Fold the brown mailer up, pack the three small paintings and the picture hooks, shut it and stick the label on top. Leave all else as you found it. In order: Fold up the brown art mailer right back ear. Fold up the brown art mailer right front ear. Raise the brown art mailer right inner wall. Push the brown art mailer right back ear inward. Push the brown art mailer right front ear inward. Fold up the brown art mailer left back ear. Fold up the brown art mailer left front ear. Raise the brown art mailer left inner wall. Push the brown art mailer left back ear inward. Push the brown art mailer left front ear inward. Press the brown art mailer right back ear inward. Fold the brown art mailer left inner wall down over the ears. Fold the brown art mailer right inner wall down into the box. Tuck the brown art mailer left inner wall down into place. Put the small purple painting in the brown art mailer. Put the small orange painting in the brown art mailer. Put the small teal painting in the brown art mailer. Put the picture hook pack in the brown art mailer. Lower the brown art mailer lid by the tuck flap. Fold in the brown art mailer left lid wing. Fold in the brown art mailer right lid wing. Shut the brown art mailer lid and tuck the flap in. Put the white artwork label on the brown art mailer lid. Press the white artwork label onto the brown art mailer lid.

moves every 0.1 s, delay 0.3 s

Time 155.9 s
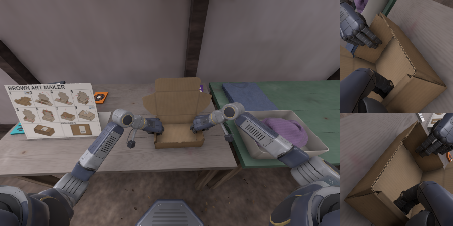C548 R540642347507595531400508497013t514535623i523562625m506562624r490543557l478542552e608596275 L480642343498595532400500493006t514465624i523444625m507444624r490457554l478458551e413619269 E500548

R504501501499494518500e493513492
R504501500499495518500
R503501500499495517500
R503501500499496514500
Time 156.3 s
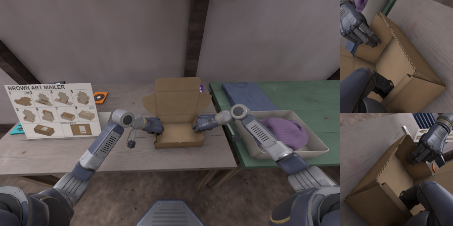C548 R540642347484594530401486490011t514536622i524562625m506561624r490543556l478542551e607601269 L480642343498595532400500493006t514465624i523444625m507444624r490457554l478458551e413619269 E500548

R501502500
R500502500499500500500
R498503500499502492500 Lm499503498
R497505500500505487500t503519492i497483493m500487493r500500499
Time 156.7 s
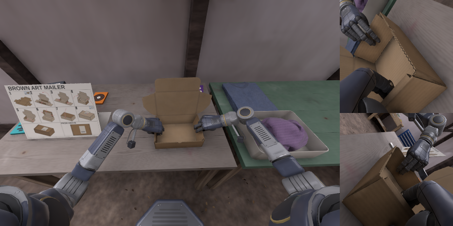C548 R541641347464589527407467484011t515537622i524562626m506562624r490543557l478542551e604606267 L480643343498595532400500493006t514465624i523444625m507444624r490457554l478458551e413619269 E500548

R497506499500505485500e508488505
R496507499500504486500t503520492i497482493m500486493e508487507 Lm500503499
R497507500499503492500
R498506499499501497500t503520492i497487495m499490495
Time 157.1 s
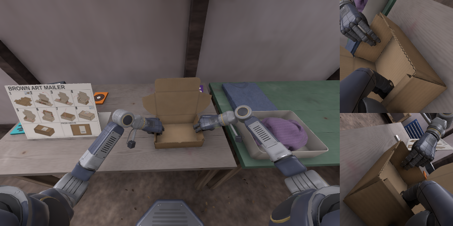C548 R541642347478593530403480488007t515538622i524560625m506560623r490543555l478542551e605604268 L479643343498595532400500493006t514465624i523444625m506444624r490457554l478458551e413619269 E500548

hold
hold
R498505500499502494500
R496504500499504487500 Lt502490497
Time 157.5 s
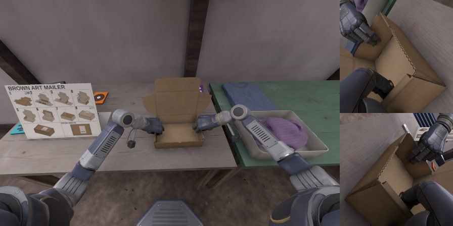C548 R541642347488594531401491491004t515538622i524557624m507557622r490543555l478542551e607600270 L480643343498595531400500493006t514465624i523444625m506444624r490457554l478458551e413619269 E500548

R496504500500504485500
R497503500500504489500
R499503500500501499500 Lt503490497
R500502500499497509500
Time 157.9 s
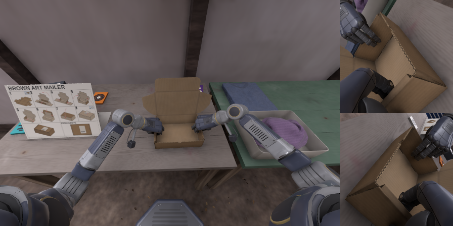C548 R540642347501595531400503495004t514538622i523556624m506557622r490543556l478542551e608597272 L479643343498595531400500493006t514465624i523444625m506444624r490457554l478458551e413619269 E500548

R502501500498495515500t504523491i498489496m499492497
R502501500499494518500e495515489
R502501500499494519500
R502501501499494518500
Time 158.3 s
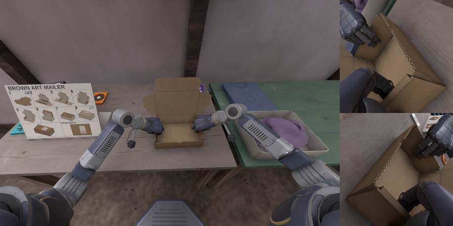C548 R540642347499595530400500494004t514537623i523556624m506556622r490543556l478542551e608597273 L480643343498595531400500493006t514465624i523444625m506444624r490457554l478458551e413619269 E500548

R501501501499495517500t504521491i498488494m500490494
R500501501499496513500
R498501500500500501500
R496502499500504490500
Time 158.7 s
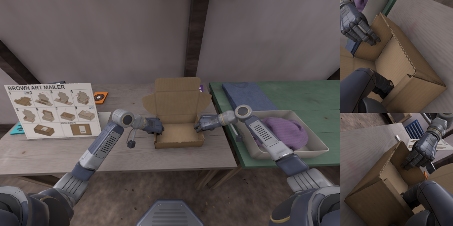C548 R541641347472592528404475486004t515539623i524557625m505557624r490543556l478542551e606603268 L479642343498595531400500493006t514465624i523444625m506444624r490457554l478458551e413619269 E500548

R495503499500505485500e509486505
R495505499500505483500
R495507499500505483500
R496509499500505485500
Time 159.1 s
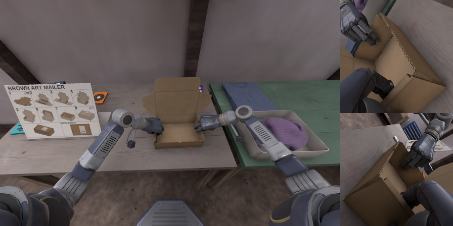C548 R541641347476593529403478488004t515539622i524557624m506558624r490543555l478542551e605604268 L479642343498595531400500493006t514465624i523444625m506444624r490457554l478458551e413619269 E500548

R497512499500504488500
R498514499499503492500t504524489i497490496m500493497
R499515500499501495500 Li500503499
R500515500 Lt502489497i500504499m500504498
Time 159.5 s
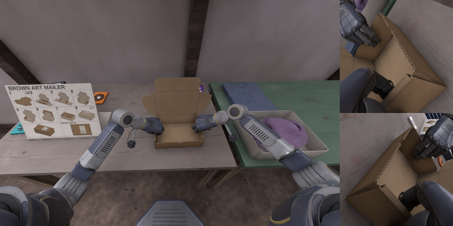C548 R541642347497595531400499494003t514538623i524556623m506556622r490543556l478542551e609597272 L480643343498595531400500493006t514465624i523444625m506444624r490457554l478458551e413619269 E500548

R501512500498499501500
R501508500498498504500
R501505500498498506500
R501503500498498507500e499505495
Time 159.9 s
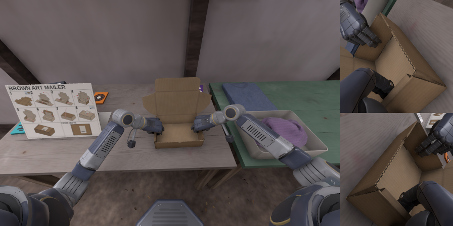C548 R540643348505594532400507497004t514537622i522555623m506556621r490543555l478542551e609595274 L480643343498595531400500493005t514464624i523444625m506444624r490457554l478458551e413619270 E500548

R501503500499498506500
R500504500499499503500
hold
hold
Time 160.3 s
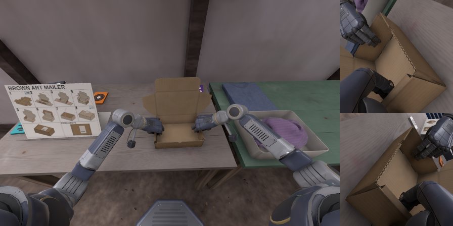C548 R540642347497595531400499494004t514537622i522556623m506556622r490544556l478542551e609597272 L480643343498595531400500493005t514465624i523445625m506444624r490457554l478458551e413619269 E500548

R500507500499500502500t503519492i499492497m499495498
R500511500t503516494i500494498m499497499
R500514500t502513496i500496499m499498500
R500518500t503512496i500497499m500499500
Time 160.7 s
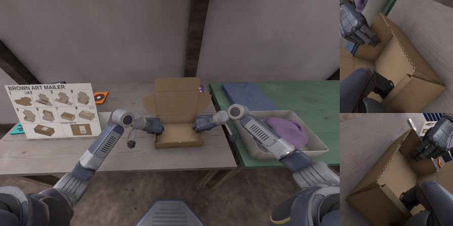C548 R540642347495595531400498493004t514537622i522556623m506556622r490544556l478542551e609597272 L480643343498595531400500493005t514465624i523445625m506444624r490457554l478458551e413619269 E500548

R501521500t502510497m500500501
R501523499498500499500t502510497i500498500
R502524499t502510497i500499500m500501500
R502524499m500501500 Lt504490497
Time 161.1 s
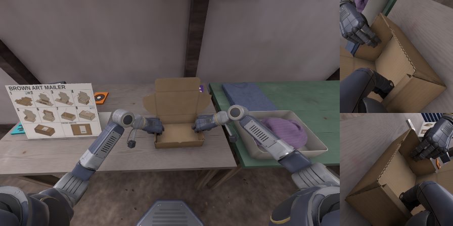C548 R540643348494594532400496493005t514535623i523555623m506556622r490544555l478542551e609598272 L480643343498595531400501493005t514464624i523444625m506444624r490457555l478458551e414619270 E500548

Rt502510497
hold
hold
hold
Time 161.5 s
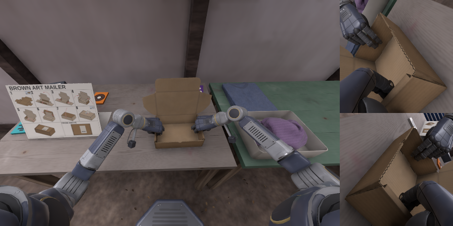C548 R540644348496594534400498493007t515533623i523555624m506557623r489543554l478542550e609598272 L480643344498595531400501493005t514464624i523444625m506444624r490456555l478458551e414619270 E500548

R503518498496501500500
R503513498496501499500
R502508499496501499500
R502504499497501499500t501509498
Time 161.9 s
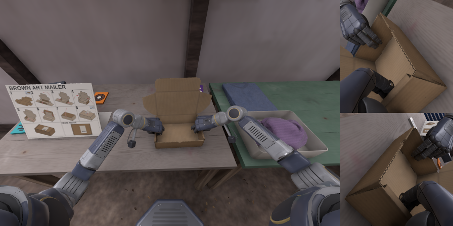C548 R540643348496594534400498493008t515533623i523554624m506557623r489543554l478542551e609598272 L480643343498595532400501493005t514464624i523444625m506444624r490456555l478458551e414619270 E500548

hold
R501504499t502509498
Ri499497499
Rm500499500
